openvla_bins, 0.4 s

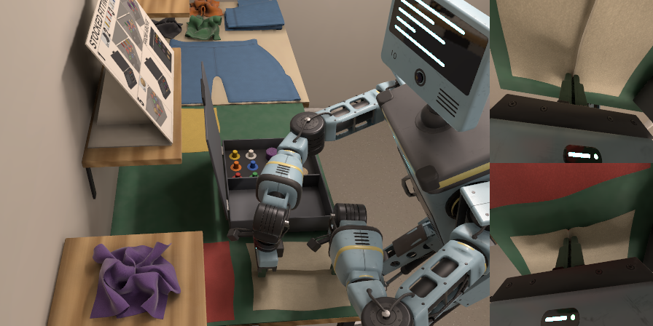R 45 290 1339, -7 74 66, -10 -67 74, 2. L 243 286 1353, -5 74 67, -9 -67 73, 2. Base. Camera 1126, 3 -74 -67

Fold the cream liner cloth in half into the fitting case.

128 120 120 128 128 128 7 128 120 120 128 128 128 7 128 128 128
